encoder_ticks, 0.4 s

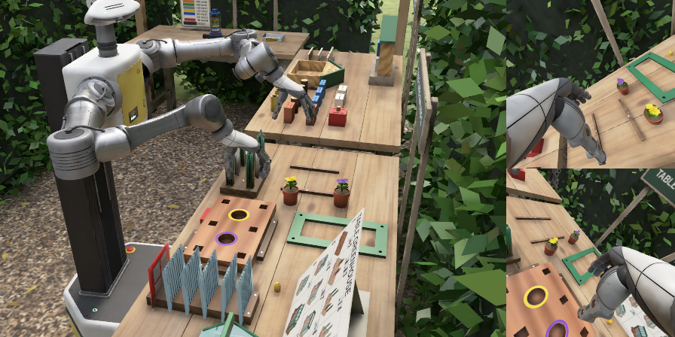R joints 49 88 -43 133 69 -62 45, 570 -323 235, 0 0 -100, 95 32 -1, 74, tips 11 7 134, 25 97 135, 6 97 135, -11 98 131. L joints 85 43 -71 111 57 -88 86, 674 32 261, 0 0 -100, -100 0 0, 104, tips 9 10 133, 25 -112 135, 7 -113 135, -11 -113 131. Torso joints 672. Base. Camera 785 -1537 926, -14 87 -48, 99 15 -1
2601,3046,1557,3556,2837,1347,2563,74,11,7,134,25,97,135,6,97,135,-11,98,131,3021,2534,1244,3308,2695,1051,3024,104,9,10,133,25,-112,135,7,-113,135,-11,-113,131,672,0,0,2048

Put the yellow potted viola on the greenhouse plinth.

2664,2860,1496,3474,2797,1318,2466,75,11,6,134,24,97,135,6,96,135,-11,97,131,3021,2534,1244,3309,2695,1051,3025,104,9,10,133,25,-112,135,7,-113,135,-11,-113,131,672,0,0,2048
